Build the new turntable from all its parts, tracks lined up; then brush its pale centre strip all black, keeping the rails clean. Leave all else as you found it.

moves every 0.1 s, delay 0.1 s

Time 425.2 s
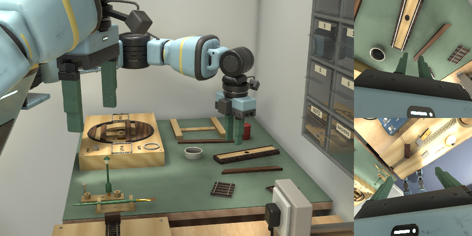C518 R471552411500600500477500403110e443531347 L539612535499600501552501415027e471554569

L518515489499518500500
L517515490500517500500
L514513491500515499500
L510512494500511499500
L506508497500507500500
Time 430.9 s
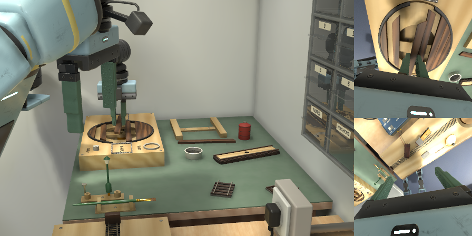C518 R471552411500600500477500403110e443531347 L454612574500600499600500508016e379555594

L492508505500495500500
L496504502
L498502501500499500500
L499502501
hold
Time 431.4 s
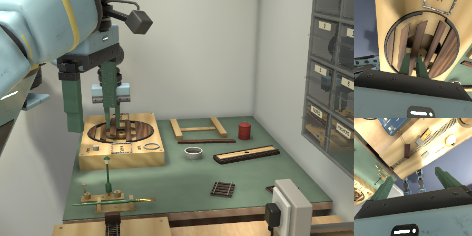C518 R471552411500600500477500403110e443532347 L451614576500600499599500513016e376555592

L500500500
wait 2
L500505500
L499509500500500501500
L496508500
L494505499
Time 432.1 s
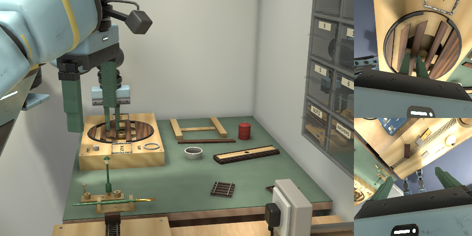C518 R471552411500600500477500403110e443532347 L451616576499600499599501513016e376554593

L493503499
L493501499e493503497
L495501500
L498501500500500500510
L499501500500500500505
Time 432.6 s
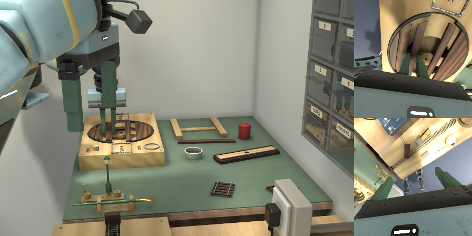C518 R471552411500600500477500403110e443531347 L448618576499600499599501513016e373555591

hold
hold
hold
hold
L501495500500499500500
L503489500500498500500
